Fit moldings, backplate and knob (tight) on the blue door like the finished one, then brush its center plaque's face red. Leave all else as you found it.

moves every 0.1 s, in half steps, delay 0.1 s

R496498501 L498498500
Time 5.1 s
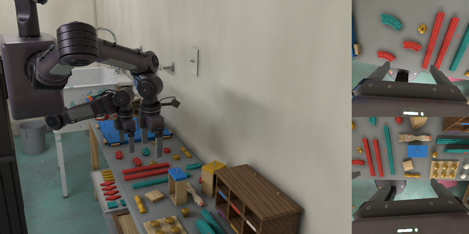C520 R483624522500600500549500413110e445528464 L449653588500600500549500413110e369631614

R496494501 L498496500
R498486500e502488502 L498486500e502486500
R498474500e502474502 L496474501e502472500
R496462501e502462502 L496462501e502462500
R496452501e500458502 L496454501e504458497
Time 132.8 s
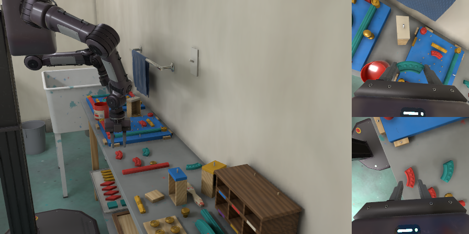C520 R437666609500600501598500522039e438540559 L415637717536592512567483427074e308586711

R500554500
R500538502500500498461e489534510
R498520500e490524501
Re496510501
hold
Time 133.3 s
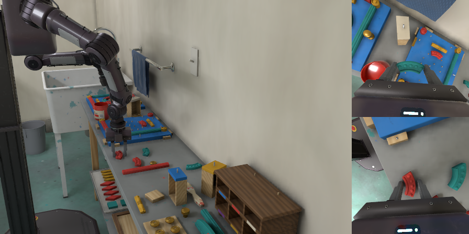C520 R437675610500600500598500522039e436547561 L415637717536593512567483427074e308586711

hold
hold
R500494500 L499500496500502500500
R500466500500498500500 L507508479500518500500
R496434499500492500500 L514516457500536502500
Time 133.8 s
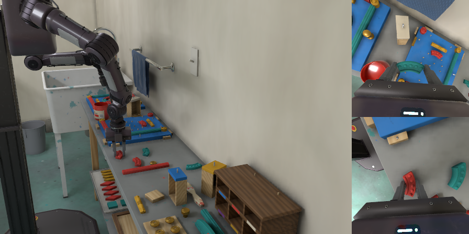C520 R437672609500600500597500522028e437545560 L416638715537593509562483424074e309586711

R491416495500470500500 L518520445501550504500
R485412494500448500500 L519522439501560506500
R485416492498438500500e507444479 L516520443501564508500e558508508
R485422492498436500500 L511514454501564508500e562506511
R483428494498434500500e494464471 L507508467501564506500
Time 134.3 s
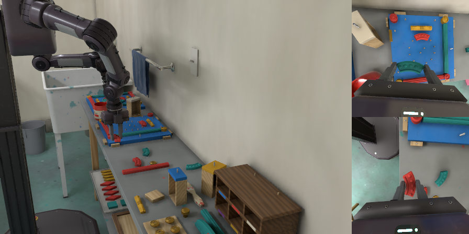C520 R434649608501600500578499563028e437531551 L421643700531595492514487402074e321588713

R483434494500434500500e486478472 L504504473501564506500
R485444496500436500500e491478481 L501500478503564506500
R488456498500436500500e499476492 L501498480505566503500e563478543
R488468500498436500500 L502498484505564503500e564462563
R490478503498436500500 L500500488507564503500e566456563
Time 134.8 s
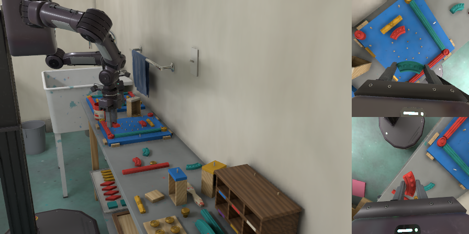C520 R431635607501600500526500596028e435524546 L422644694517596479454489412074e337583723

R491488505500434500500 L498500486507564503500e567454553
R491494505500434500500e500506500 L498498486507564503500e567452543
R493498505500436500500e500510500 L500498484506564501500e568450534
R492500503500436500500 L500498484506564501500e567450526
R493498507500436500500 L500498486506564499500e565450519
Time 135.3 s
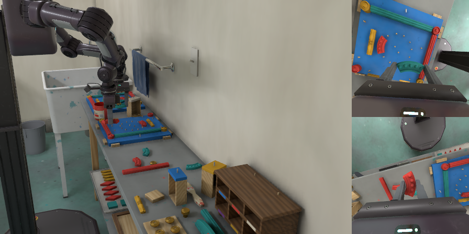C520 R429634608500600500465500594028e436524547 L422644690502598480411492455074e354570734

R491498509500436500500 L502498488506564499500e565450513
R490498512500434500500 L502500488506564499500e564448507
R488498514500434500500e506510511 L502500488506564497500e561448501
R485498518500436500500e506514515 L502506488505562495500e556448496
R481496523500436500500 L500512488505562495500e553452490
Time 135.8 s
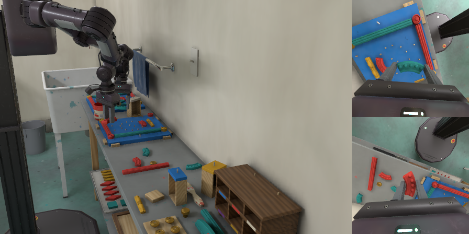C520 R427634611500600500420500561028e437524549 L424645687494599486400495508074e367559737

R478496528500434500500 L499520492505564495500e544470481
R476496532500434500500 L499528494503564495500e533490475
R477496534500436500500 L501538496503564495500
R475496534500436500500 L501544496503564493500
R475496534500436500500 L499548494501564492500
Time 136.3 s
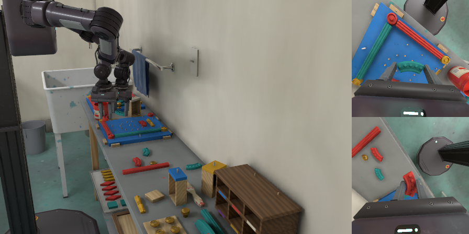C520 R422633619500600500400500503028e442524559 L425653685492600495423497564074e378552732

R475496536500436500500 L499548494501560494500
R475496536500436500500 L499540496501550494500
R475496534500436500500e511492559 L500528498499538496500
R475496534500436500500 L500514500500520498500e501508490
R475496536500436500500 L498504500500506498500
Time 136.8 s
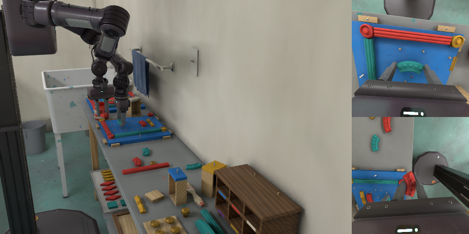C520 R415632630500600500421500439028e446523576 L425664684495600498460500592074e381555726

R475496536500436500500
R475496534500436500500
R477496534500436500500 L498498500
R476496532500438500500
R480498527500448500500
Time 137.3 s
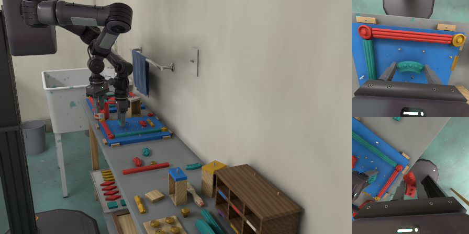C520 R409632639500600500465500406028e447522588 L425664684496600498461500592074e380555726

R485498518500462500500
R491498509500480500500
hold
hold
hold
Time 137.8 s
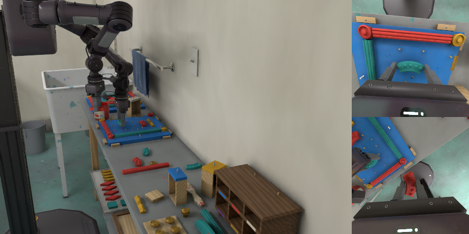C520 R407632642500600500489500401028e446521596 L425664684496600498461500592074e380555726

hold
L498512500
L498524500
L496526499
L498520498
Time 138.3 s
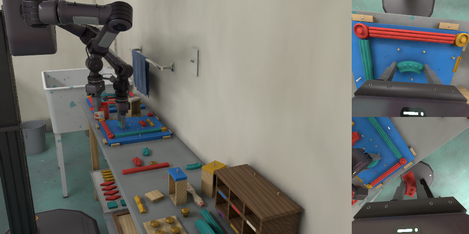C520 R407632642500600500488500401028e446521595 L425668684495600498461500592074e380557724

L498510500
L498502500
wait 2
L498500500500502500510
L498500500500502500506
L498500500500500500500
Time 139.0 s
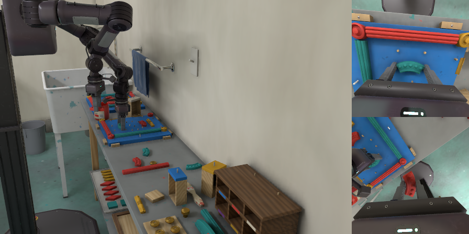C520 R407632642500600500488500401028e446521595 L425670684495600498461500592074e380557723

hold
hold
hold
hold
hold
R498498500500510500500 L498482498
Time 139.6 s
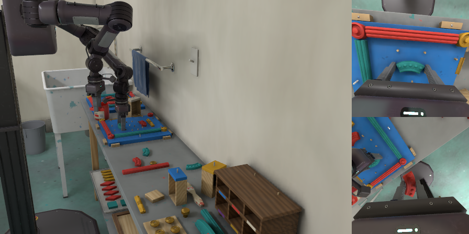C520 R407632642500600500488500401028e446521595 L425670684495600498461500592080e380557723

R498498500500526500500 L498450498
R498500498500542500500 L512430484498500502500
R496500499500556500500 L532430459499500504500
R498500498500562500500 L544454443499500506460
R500498498500564498500 L542490445497500507460
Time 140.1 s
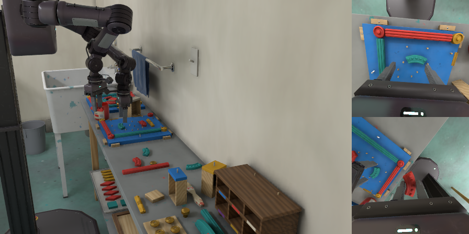C520 R407632642500600500448500414028e446525593 L431655677493600497461500592080e386552720

R500498498500564498500 L529510461499500504460
R498498500500564500500 L510508484
R494500501500564500500e499514490 L500500498500500500469
R494498503500564498500
R496498503500564498500 L496498503
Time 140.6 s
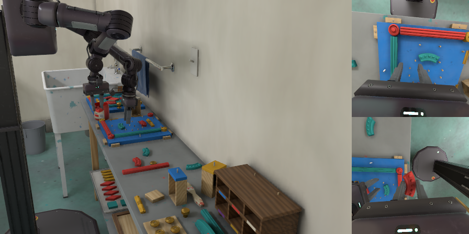C520 R407632642500600499408500460028e446529590 L435657671490599496461500592039e389553712

R498500500500564500500
R498500498502564500500
R498500498502564500500
R498498500500564500500
R498498500500564500500e497508496
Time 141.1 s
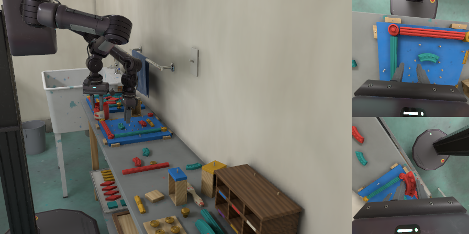C520 R407632642500600500402500520028e445533587 L435657671490599496461500592033e389553712

R498498502500564498500
R498500500500564500500
R496500501500564500500
R498498500500564500500
R498498498500558500500
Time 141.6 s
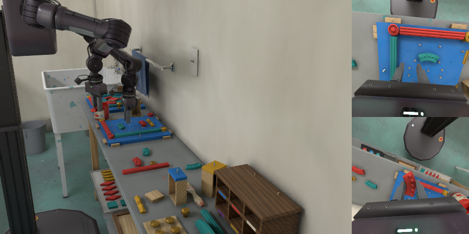C520 R407632642500600500432500573028e444537585 L435657671490599496461500592033e389553712

R498500500500546500500e500500498
R496500501500528498500
R498498500500512498500
hold
hold
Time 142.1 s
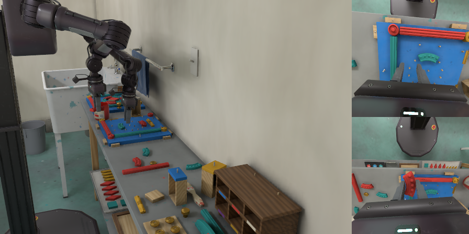C520 R407632642500600500451500587028e444537585 L435657671490599496461500592033e389553712

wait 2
R496498503e494520489
Re487538482
Re485542480
R498500498
hold
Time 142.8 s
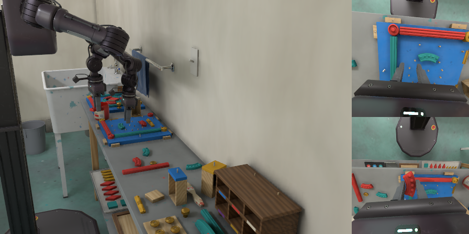C520 R407631642500600500451500587028e442543582 L435657671490599496461500592033e389553712

hold
hold
L483492523500500498500
L466484545501500496500
L451476566501500496500
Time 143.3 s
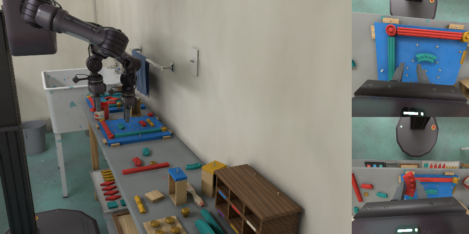C520 R407632642500600500451500587028e442544581 L433656675491600497461500592033e388552715

R499502504500498500500 L440472576501500496500
R510522511500484500500e503494508 L435472582501500496500
R521546517500468500500e503492520 L437472582501500496500
R534564527500454500500e500502526 L439472582501500496500
R541572532500444500500e494516529 L439472582501500496500
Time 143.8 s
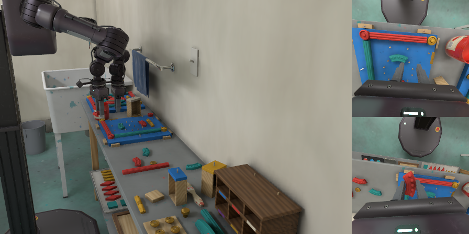C520 R412641646500600500433500574028e442544585 L416648698497600498461500592033e369546744

R539566531500440500500e492520527 L439472580501500496500
R537554529502440500500 L442472575501500496500
R533542530502440502500 L452478560502500498500
R530530528502438500500 L466484542502500498500
R528516526502438500500 L483492521
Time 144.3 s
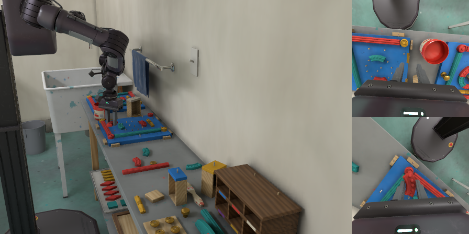C520 R421655654499600500405500531028e441547592 L403642716500600499461501592033e352539756

R528506524500438500500
R526500522500440500500
R524498523502440500500 L499498496
R522498523500438500500
R522498523500440500500
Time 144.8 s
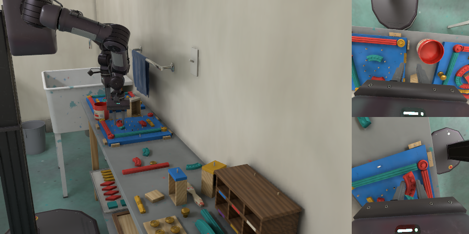C520 R428656661500600500404500473028e441542602 L402641718500600499461501592033e349538758

R517500522500440500500
R517502522502440500500
R515502520502440500500
R513500518500440500500
R511502517500440500500
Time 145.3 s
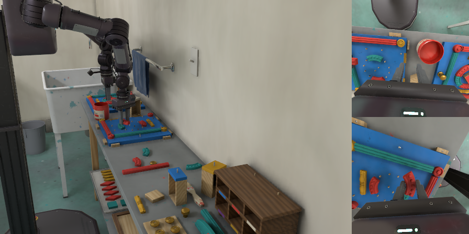C520 R434657668500600500438499421028e439537614 L402641718500600499461501592033e349538758

R511502519500440500500
R509504517500440500500
R506508515500444500500
R505524509502460500500
R503538504502478500500
